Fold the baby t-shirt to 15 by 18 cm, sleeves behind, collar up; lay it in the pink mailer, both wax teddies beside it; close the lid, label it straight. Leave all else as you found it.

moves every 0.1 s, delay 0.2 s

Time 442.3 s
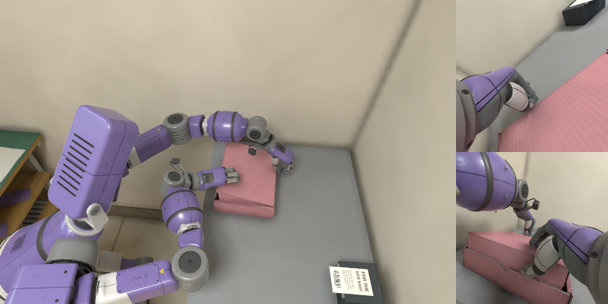C548 R503724423543576548588453496055t515509625i521577625m504582625r488585621e480700328 L556735437505600499404505527000t514456623i521447626m504449625r487449621e458696456

R500502501499501502500t500506500i500502500m500499500
R498502501t500502500i500506500m500502500r499500500
R496502501498501502500t500500499i500507500m500502500
R495502502498501502500t500500499i500504500m499500500r500497500
R494501502497501502500t500497500i500503500m500501500r500498500 Lt501498500
R494502502497502501500i500502500m500501500 L500502501
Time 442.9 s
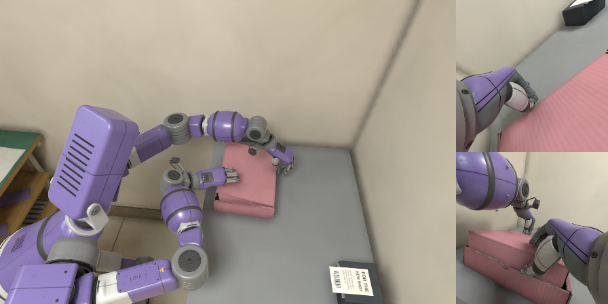C548 R502725423543578546589454496058t515511625i521582625m504585625r488587621e480700329 L556735437505600499404505527000t514457623i521447626m504449625r487449621e458696456

R494502502497502501500t500498500 Lt501497499
R494503502498501502500m500501500 Li500503499
R494504502498501502500i500501500r499497501
R495505502497501502500r499496501
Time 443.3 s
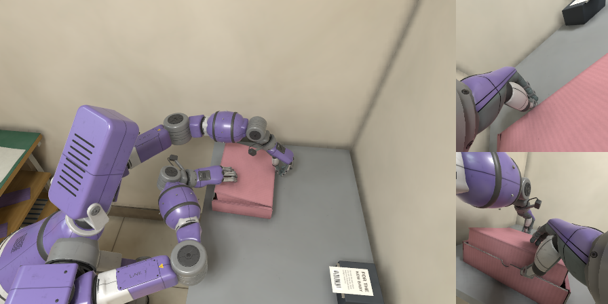C548 R500725423543580541589455496063t515508624i521585625m504587625r488588621e479699332 L556735437505600499404505527000t515457624i521447626m504449625r487449621e458697456

R495505502497501502500t500499500
R496505501497502502500m500499500 Li499503499
R497505501497502502500r500494500
R497506501m500499500
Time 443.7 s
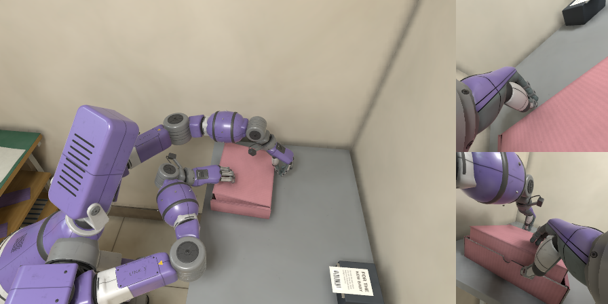C548 R497726424542583538590456497064t515508624i521586625m504587625r487589622e478699335 L556735437505600499404505527000t515457624i522448626m504449625r487449621e458697456

R497506501498501501500r500494500
R498507501498501501500r500493499
R498507501498501502500
R499506501498501502500e498499505
